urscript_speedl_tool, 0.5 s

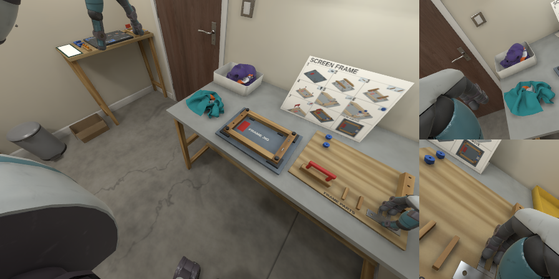R 623 569 104, 0 100 0, 69 0 73, 39, tips 21 33 154, 34 90 155, 9 93 155. L -270 155 527, 0 100 0, -46 0 -89, 119, tips 21 13 152, 30 -130 154, 6 -130 154. Base. Camera 600, 0 78 62, 100 0 0

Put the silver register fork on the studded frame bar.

speedl(in_tool([0.000, 0.000, -0.052, 0.00, 0.00, 0.00]), a=5) # right
rq_move(206) # right
set_thumb([0.006, 0.057, -0.020]) # right
set_index([-0.004, -0.028, -0.008]) # right
set_middle([-0.002, -0.029, -0.009]) # right
speedl(in_tool([0.000, 0.000, 0.000, 0.00, 0.00, 0.00]), a=5) # left
rq_move(0) # left
set_thumb([0.000, 0.000, 0.000]) # left
set_index([0.000, 0.000, 0.000]) # left
set_middle([0.000, 0.000, 0.000]) # left
set_base([0.000, 0.000, 0.000])
